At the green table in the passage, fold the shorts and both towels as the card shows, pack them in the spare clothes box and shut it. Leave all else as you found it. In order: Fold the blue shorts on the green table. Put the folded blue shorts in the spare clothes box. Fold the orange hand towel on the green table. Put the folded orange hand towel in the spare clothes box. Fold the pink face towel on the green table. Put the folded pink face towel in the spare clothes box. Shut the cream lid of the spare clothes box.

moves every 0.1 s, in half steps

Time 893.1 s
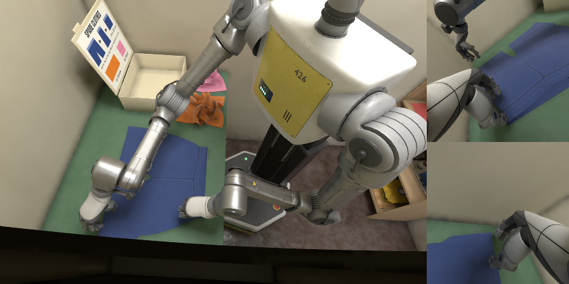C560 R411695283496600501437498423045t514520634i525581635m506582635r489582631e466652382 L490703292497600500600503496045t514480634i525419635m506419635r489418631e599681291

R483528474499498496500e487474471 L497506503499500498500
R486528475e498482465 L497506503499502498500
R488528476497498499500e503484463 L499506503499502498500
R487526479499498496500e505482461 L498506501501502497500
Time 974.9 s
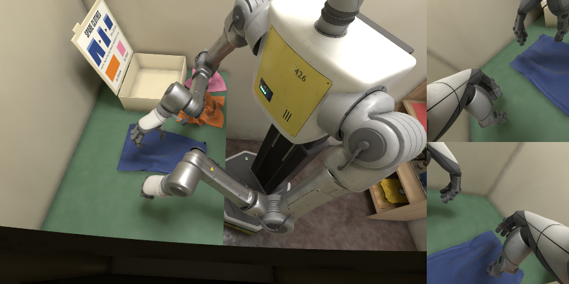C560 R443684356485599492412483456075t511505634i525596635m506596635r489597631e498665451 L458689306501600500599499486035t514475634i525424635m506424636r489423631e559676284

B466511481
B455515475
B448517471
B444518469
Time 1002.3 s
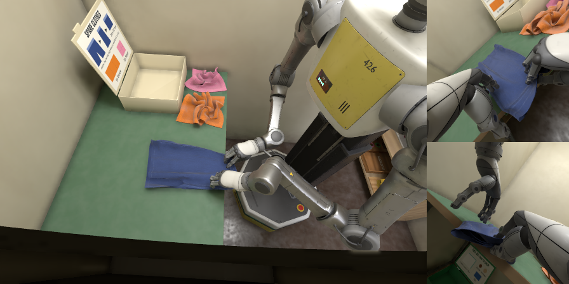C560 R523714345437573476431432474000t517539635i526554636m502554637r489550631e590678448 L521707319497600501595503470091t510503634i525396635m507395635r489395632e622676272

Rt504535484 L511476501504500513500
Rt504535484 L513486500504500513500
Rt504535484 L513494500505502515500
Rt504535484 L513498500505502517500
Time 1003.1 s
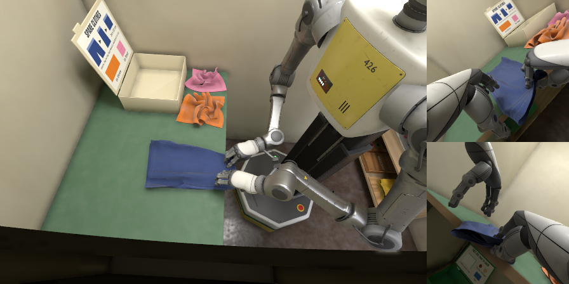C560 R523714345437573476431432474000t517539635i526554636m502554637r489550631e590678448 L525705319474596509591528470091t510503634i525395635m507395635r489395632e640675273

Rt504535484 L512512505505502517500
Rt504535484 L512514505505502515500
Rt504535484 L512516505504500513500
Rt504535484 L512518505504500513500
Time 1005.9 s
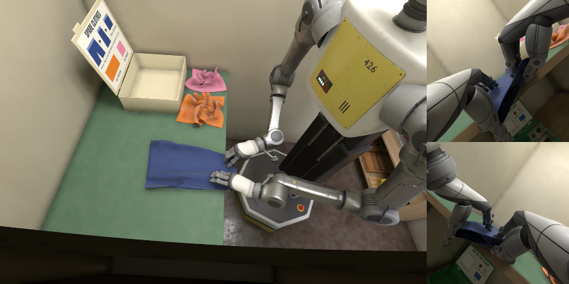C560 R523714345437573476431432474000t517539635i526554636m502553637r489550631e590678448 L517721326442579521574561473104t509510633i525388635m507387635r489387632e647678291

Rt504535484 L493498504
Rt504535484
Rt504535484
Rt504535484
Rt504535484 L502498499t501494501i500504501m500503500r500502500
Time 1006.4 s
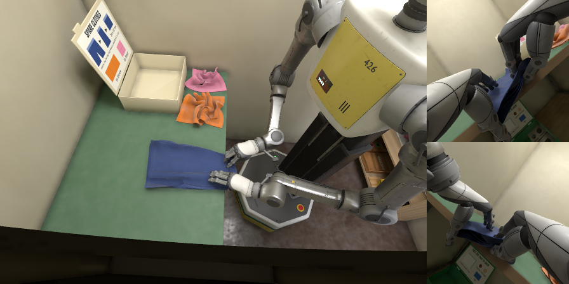C560 R523714345437573476431432474000t517539635i526554636m502553637r489550631e590678448 L517720327442579521574561473104t509510633i525388635m507387635r489387632e646678292

Rt504535484 L505496496t501492501i500507501m500505500r500505500
Rt504535484 L507494496m500505500
Rt504535484 L506492498t501495500i500504500m500505500r500504500
Rt504535484 L504492499t501495500i500503499m500505500r500504500
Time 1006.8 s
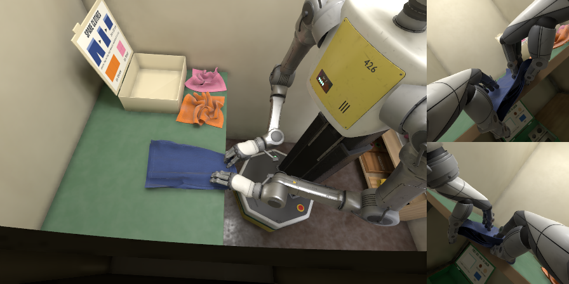C560 R523714345437573476431432474000t517539635i526554636m502553637r489550631e590678448 L517719326442579521574561473090t510501634i525395636m507394635r489392632e647678291

Rt504535484 L506494498t501495500i500503499m500505500r500504500
Rt504535484 L506496498t501495500i500504500m500505500r500504500
Rt504535484 L506496498t501494500i500506500m500505500r500504500
Rt504535484 L504494499t501495500i500506500m500505500r500504500
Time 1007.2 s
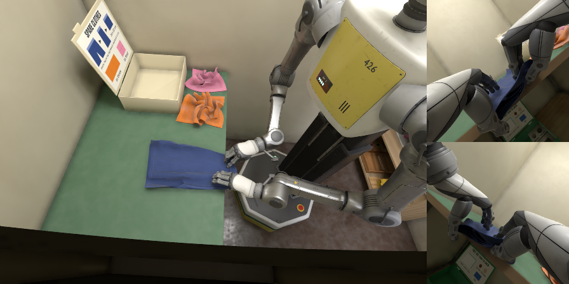C560 R523714345437573476431432474000t517539635i526554636m502553637r489550631e590678448 L518719325442579521574561473078t511495634i524402635m507400635r489397632e648677290

Rt504535484 L504494499t501495500i500505500m500505500r500504500
Rt504535484 L506494498t501495500i500506500m500505500r500504500
Rt504535484 L506494498t501495500i500506500m500505500r500504500
Rt504535484 L504494499t501495500i500505500m500505500r500504500
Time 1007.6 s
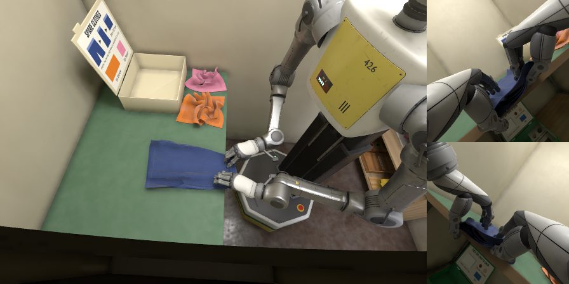C560 R523714345437573476431432474000t517539635i526554636m502553637r489550631e590678448 L519718325442579521574561473066t512489634i524409635m507406635r489402632e649677289

Rt504535484 L503496497t501495500i500505500m500505500r500504500
Rt504535484 L505496496t501495500i500505500m500505500r500504500
Rt504535484 L506494498i500505500m500505500r500504500
Rt504535484 L504494499t501496500i500505500m500505500r500505500
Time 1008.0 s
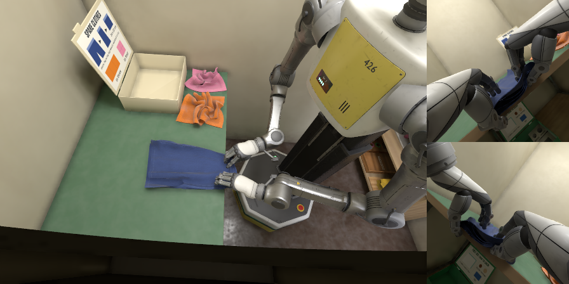C560 R523714345437573476431432474000t517539635i526554636m502553637r489550631e590678448 L520717324442579521575561473055t513484634i524414635m507412635r489407632e649676289

Rt504535484 L504494499i500505500m500505500r500505500
Rt504535484 L506494498t501497500i500505500m500505500r500505500
Rt504535484 L506494498t500497500i500505500m500505500r500505500
Rt504535484 L506494498t500497500i500505500m500505500r500505500
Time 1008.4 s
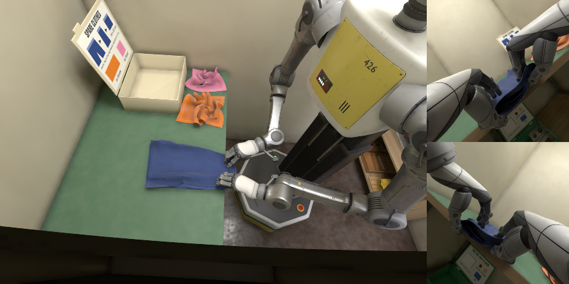C560 R523714345437573476431432474000t517539635i526554636m502553637r489550631e590678448 L521716324442579521574561473045t513481634i524421635m506418635r489413632e650676288

Rt504535484 Lt500497500i500505500m500505500r500505500
Rt504535484 L504496499t500497500i500505500m500505500r500505500
Rt504535484 L506494498t500497500i500504500m500505500r500505500
Rt504535484 L506494498t500497500i500504500m500505500r500506500
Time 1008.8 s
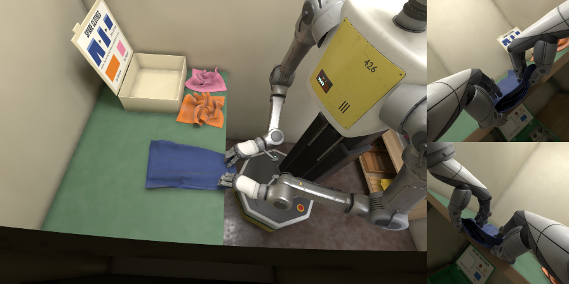C560 R523714345437573476431432474000t517539635i526554636m502553637r489550631e590678448 L521715323442579521574561473036t514478634i524426635m506425635r489420632e651676287

Rt504535484 L506494498t500497500i500505500m500505500r500506500
Rt504535484 L506494498t500497500m500505500r500506500
Rt504535484 L504496499t501497500i500505500m500505500r500506500
Rt504535484 L504496499t501496500i500505500m500505500r500506500
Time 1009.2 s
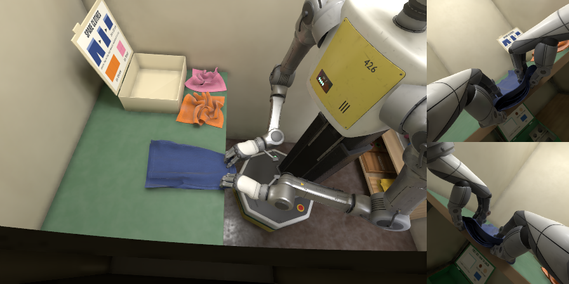C560 R523714345437573476431432474000t517539635i526554636m502553637r489550631e590678448 L522714323442579521574561473027t514475634i524432635m506431635r489427632e652675287

Rt504535484 L504494499i500505500m500505500r500506500
Rt504535484 L506494498t501496500i500505500m500505500r500506500
Rt504535484 L505496496t501496500i500505500m500505500r500506500
Rt504535484 L503496497i500505500m500505500r500506500
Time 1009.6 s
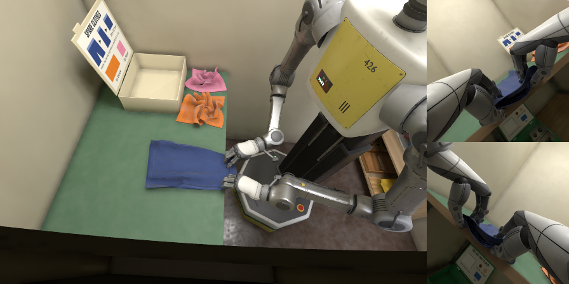C560 R523714345437573476431432474000t517539635i526554636m502553637r489550631e590678448 L523714322442579521574561473017t515470634i524438636m506437635r489435632e653675286

Rt504535484 L504498499t501496501i500505500m500505500r500506500
Rt504535484 L506500498t501496501i500506500m500505500r500506500
Rt504535484 L506502498t501495501i500506500m500506500r500506500
Rt504535484 L504502499t501493500i500506500m500506500r500506499
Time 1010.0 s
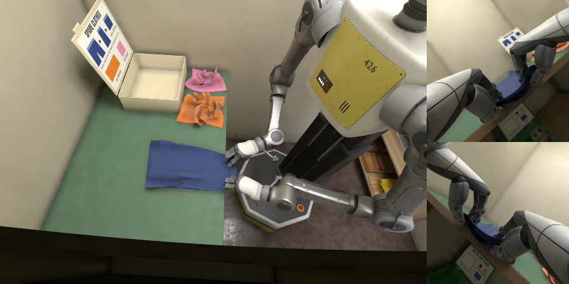C560 R523714345437573476431432474000t517539635i526554636m502553637r489550631e590678448 L524714322442579521574561473007t516466635i525443636m506443636r489442632e653675286

Rt504535484 L504502499t501493500i500506499m500506500r500506499
Rt504535484 Lt501492499m500506499r500506500
Rt504535484 Lt502491499
Rt504535484 Lt502488496i498507497m500505497
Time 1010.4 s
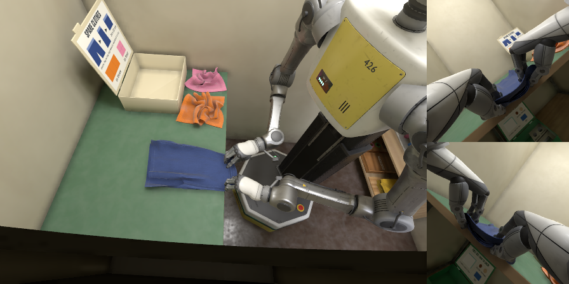C560 R523714345437573476431432474000t517539635i526554636m502553637r489550631e590678448 L524714322442579521574561473002t516463636i526445636m507444637r489448632e654675286

Rt504535484 Lt503476491i496514494m499509495
Rt504535484 Lt504465484i494520491m499513493
Rt504535484 Lt505464484i494521491m498514493
R501494502500498500500t504535484 L500492500t505464484
R498478501501494497500t504535484e492498513 L498478501499498496500t505464484
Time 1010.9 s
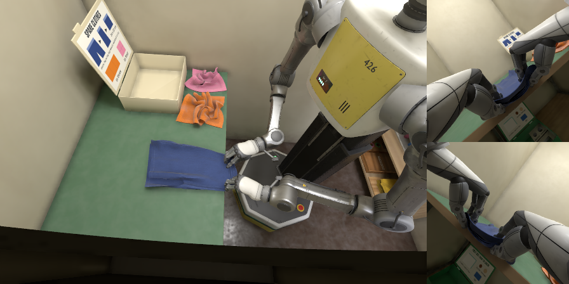C560 R523714345437574476432432473000t517539635i526554636m502553636r489550631e589678448 L524714322442579521574561474000t516462635i526447635m503447636r489449632e653675286

R494464502502492493500t504535484e491496518 L496466501498496494500t505464484
R490460503504492492500t504535484 L492460502498496494500t505464483
R490460501504492492500t504535484 L490460501496496493500t505464483
R488460502502490493500t504535484 L487460500496496493500t505464483
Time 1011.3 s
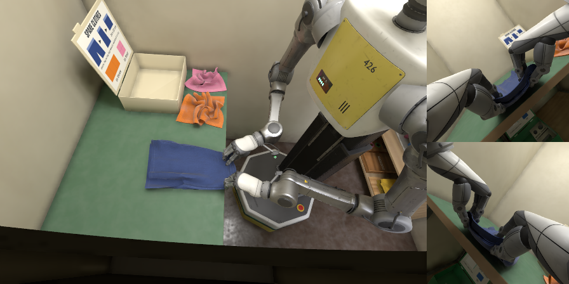C560 R521706345443578474430437467000t517539635i526554636m502553636r489550631e588677451 L522706322446582518578557475000t517461635i526446636m502448636r489451631e652675285

R484460501502490493500t504535484 L485462500498494494500t505464484
R480462502504492492500t504535484 L484462501498494494500t505464484
R480462502504492492500t504535484 L479462500498496492500t505464484
R478462503505492494500t504535484 L477462501498496492500t505464483
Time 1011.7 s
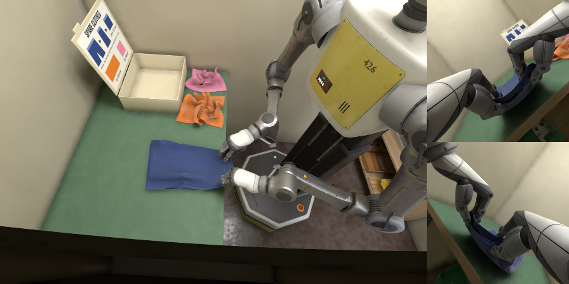C560 R517698345449582472429442461000t517539635i526554636m502553636r489550631e584676453 L518698322450585515582552477000t517461635i526446636m502448636r489451631e646677285

R475464501505492494500t504535484e455494510 L477464501498496494500t505464483
R473466502505492494500t504535484 L477466501498496494500t505464483
R473466502504492492500t504535484 L475468500498496492500t504464483
R471468503506490492500t504535484 L471466501498496492500t504464483
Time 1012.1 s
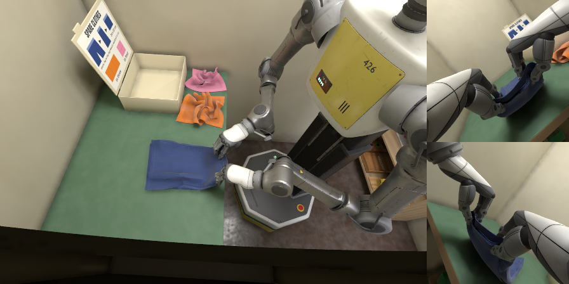C560 R511691345456585471428447454000t517539635i527554636m502553636r489550631e574675454 L512691321454588512585548479000t517461635i526446636m502448636r489451631e637678285

R470470503506490494500t504535484 L471468501498496492500t504464483
R467470502505492494500t504535484 L468472499498496494500t504464483
R467472502505492494500t504535484 L468472499498496494500t504464483
R467474502506492494500t504535484 L466474500498496492500t504464483
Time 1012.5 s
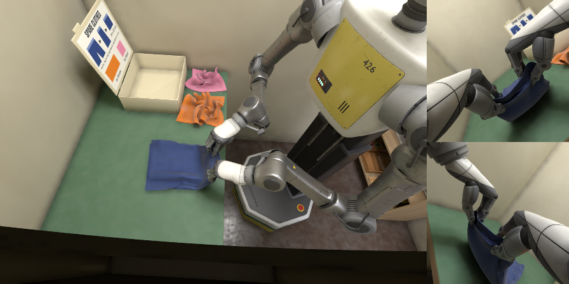C560 R504685345462588472429452447000t517539635i527554636m502553636r489550631e561671456 L505685322458590510588543481000t517461635i526446636m502448636r489451631e626680285

R471480503505492494500t504535484e440476508 L470478499496496495500t504464483
R484488503t504535484e464482507 L485488498t504464483
Rt504535484 Lt504464483
Rt504534484 L506498498500500500500t504464483
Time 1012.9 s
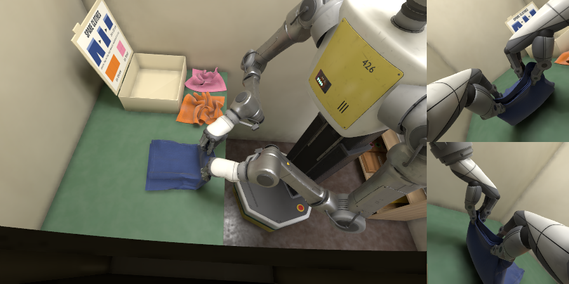C560 R500683345465590472430455444000t517540635i527555636m502553636r489550631e554668457 L501683322460591508590540482000t517461635i526446636m502448636r489451631e619680286

Rt504534484 Lt504464483
Rt504535484 Lt504464483
Rt504535484 Lt504464483
R494496502502500499500t504534484 L493496498t504464483
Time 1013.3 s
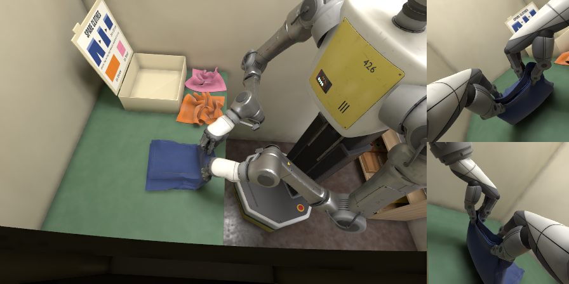C560 R500683345465589472430455444000t517540635i527555636m502553636r489550631e554668457 L501683322461592508590540482000t517461635i526446636m502448636r489451631e619680286

R480490502503496497500t504535484 L480490498499498496500t504464483
R467484502505492494500t504535484 L468484497498496494500t504464483
R459484502506492494500t504535484 L461484497498496492500t504464483
R459484502506492494500t504534484 L461486497498496492500t504465483e439490492
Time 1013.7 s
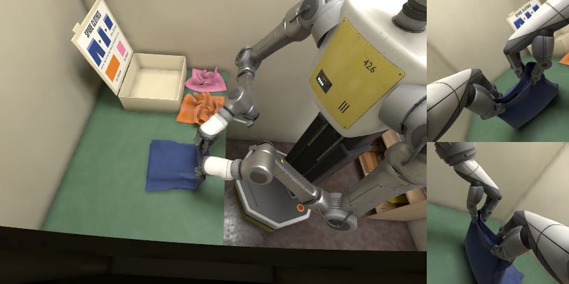C560 R494680345470591473432459439000t517540635i527555636m502553636r489550631e544664458 L495680322464593507592537484000t517461635i526446636m502448636r489451631e610679286

R461486502506492494500t504534484 L462488499498496492500t504465483e437484473
R461488502506494494500t504534484 L461488497498498494500t504465484e435480468
R459490502506498494500t504535484 L461490495498500494500t504465484e441482479
R459494502506500494500t504534484 L461492495498500494500t504465484e446482489
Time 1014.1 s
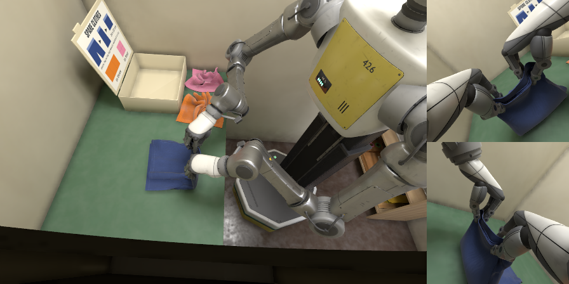C560 R486678344475594476433466435000t517540635i527555636m502553636r489550631e533657458 L486678322469595505594531485000t517461635i526446636m502448635r489451631e597676282

R459496502506500494500t504534484 L461496495498500492500t504465484e448482495
R459498504506500494500t504534484 L461498497498502492500t504465484
R459500504506500494500t504534484 L461500497498502494500t504465484
R459502502507502496500t504534484 L461502495498502494500t504465484
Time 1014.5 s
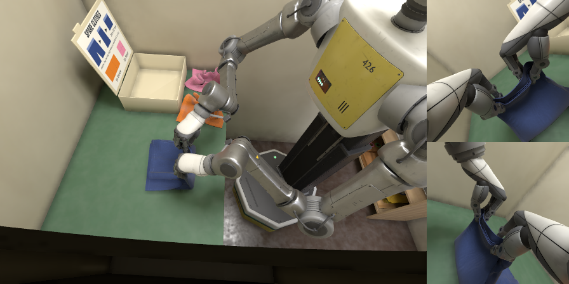C560 R477678345480596480431472433000t517540635i527555636m502553636r489550631e525651456 L478678322475597505595526484000t517461635i526446636m502448635r489451631e586672282

R459504502507502496500t504534484 L461504495498502494500t504465484e455478491
R461506502506500494500t504534484 L463506495498502494500t504465484e453472477
R461510504506500494500t504534484 L463510495498502494500t504465484e454468473
R461512504506500494500t504534484 L463512495498502492500t504465484e457472484
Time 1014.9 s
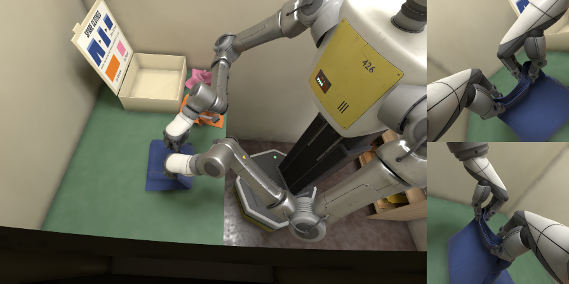C560 R468680344485598484430478432000t517540635i527555636m502553636r489550631e519647454 L469680322480598504596521482000t517461635i526446636m502448635r489451631e577667278

R461514504506502494500t504534484 L465514494498502492500t504465484e461476495
R463516503509502495500t504534484 L465516494498502494500t504465484
R463518503509500495500t504534484 L465518494498502494500t504465484
R466522504506500494500t504534484 L467520496498502494500t504465484
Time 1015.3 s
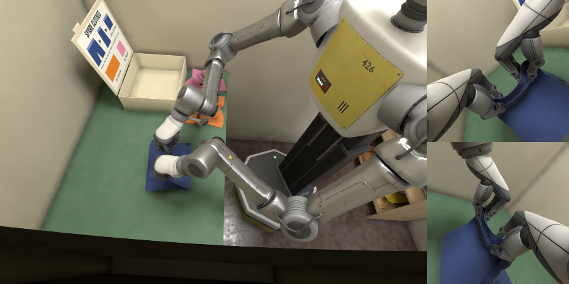C560 R461683344489599489429484431000t517540635i527555636m502553636r489550631e514643450 L462683322485599503597516481000t517461635i526446636m502448635r489451631e569662279

R466524504506500494500t504534484 L469520495498504494500t504465484
R468524504507502496500t504534484 L471524494498504494500t504465484e465470488
R470524503507502496500t504534484 L473526494498502494500t504465484e462466480
R476522503507500496500t504534484 L479522492498502494500t504465484
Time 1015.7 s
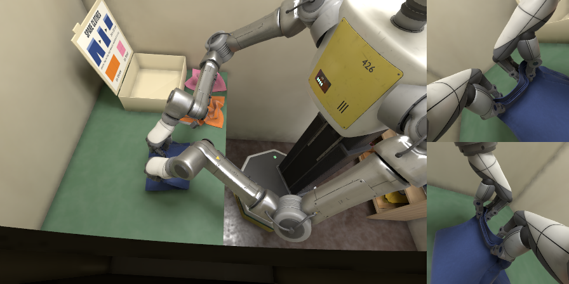C560 R453688344494600493429491431000t517540635i527555636m502553636r489550631e511641446 L455689322490600502597510478000t517461635i526446636m502448635r489451631e562657278

R487514504t504534484 L489510493t504465484
Rt504534484 L498502494t504465484
Rt504534484 Lt504465484
Rt504534484 Lt504465484
